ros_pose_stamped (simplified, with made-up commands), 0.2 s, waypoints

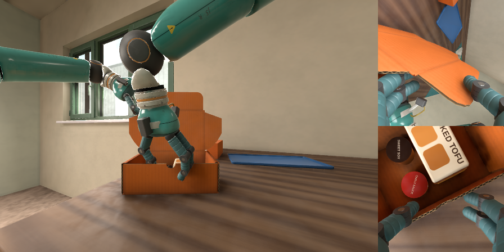R 476 50 63, 32 -13 -94, -39 -92 0, 60, tips 0 -39 146, 12 39 146, -12 38 146. L 623 120 240, 1 -88 -47, 38 -43 82, 60, tips 0 40 145, 12 -38 147, -12 -38 146. Base. Head 0 0. Camera 183 0 161, 100 0 0, 0 -100 0
right_pose: {position: {x: 0.4759, y: 0.0495, z: 0.0634}, orientation: {x: 0.965, y: -0.195, z: 0.172, w: 0.034}}
right_gripper: {position: 0.0605}
right_thumb: {thumb_x: 0.0000, thumb_y: -0.0392, thumb_z: 0.1456}
right_index: {index_x: 0.0115, index_y: 0.0387, index_z: 0.1464}
right_middle: {middle_x: -0.0115, middle_y: 0.0380, middle_z: 0.1463}
left_pose: {position: {x: 0.6230, y: 0.1197, z: 0.2397}, orientation: {x: 0.840, y: 0.168, z: -0.095, w: 0.507}}
left_gripper: {position: 0.0604}
left_thumb: {thumb_x: 0.0000, thumb_y: 0.0397, thumb_z: 0.1451}
left_index: {index_x: 0.0115, index_y: -0.0379, index_z: 0.1465}
left_middle: {middle_x: -0.0115, middle_y: -0.0377, middle_z: 0.1463}
base: {forward: 0.0000, left: 0.0000, turn_left: 0.000}
head: {pan: 0.002, tilt: -0.001}

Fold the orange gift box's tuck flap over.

right_pose: {position: {x: 0.4762, y: 0.0497, z: 0.0638}, orientation: {x: 0.964, y: -0.198, z: 0.173, w: 0.035}}
right_gripper: {position: 0.0606}
right_thumb: {thumb_x: 0.0000, thumb_y: -0.0394, thumb_z: 0.1456}
right_index: {index_x: 0.0115, index_y: 0.0378, index_z: 0.1466}
right_middle: {middle_x: -0.0115, middle_y: 0.0378, middle_z: 0.1464}
left_pose: {position: {x: 0.6185, y: 0.1208, z: 0.2383}, orientation: {x: 0.850, y: 0.111, z: -0.058, w: 0.511}}
left_gripper: {position: 0.0609}
left_thumb: {thumb_x: 0.0000, thumb_y: 0.0400, thumb_z: 0.1460}
left_index: {index_x: 0.0115, index_y: -0.0381, index_z: 0.1466}
left_middle: {middle_x: -0.0115, middle_y: -0.0384, middle_z: 0.1460}
base: {forward: -0.0002, left: 0.0002, turn_left: 0.000}
